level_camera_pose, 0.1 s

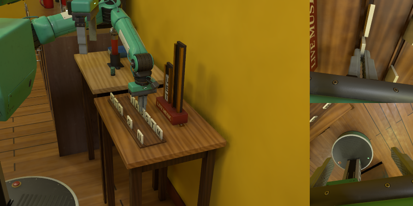R -178 277 878, 0 100 0, -4 0 -100, 110. L -41 677 1236, 0 100 0, -91 0 -41, 5. Base. Camera 725, 1 47 88, 100 -2 0
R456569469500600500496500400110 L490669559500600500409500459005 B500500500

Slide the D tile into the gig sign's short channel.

R455569469500600500496500400110 L490669559500600500409500459000
